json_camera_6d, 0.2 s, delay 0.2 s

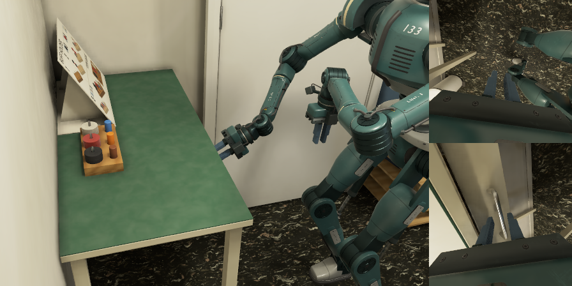R -9 49 1509, -85 53 5, 44 65 62, 30. L 332 -13 1369, -8 84 54, 95 -10 29, 16. Base. Camera 1583, 4 -83 -55
{"right": {"position": [-0.009, 0.049, 1.509], "rotation": [-0.298, -0.544, 0.784, 0.441, 0.650, 0.619], "gripper": 0.030}, "left": {"position": [0.332, -0.013, 1.369], "rotation": [-0.298, -0.540, 0.787, 0.951, -0.100, 0.291], "gripper": 0.016}, "base": [0.000, 0.000, 0.000]}

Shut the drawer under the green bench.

{"right": {"position": [0.033, 0.024, 1.510], "rotation": [-0.298, -0.543, 0.785, 0.463, 0.637, 0.617], "gripper": 0.035}, "left": {"position": [0.332, -0.013, 1.369], "rotation": [-0.298, -0.540, 0.787, 0.951, -0.100, 0.291], "gripper": 0.016}, "base": [0.000, 0.000, 0.000]}
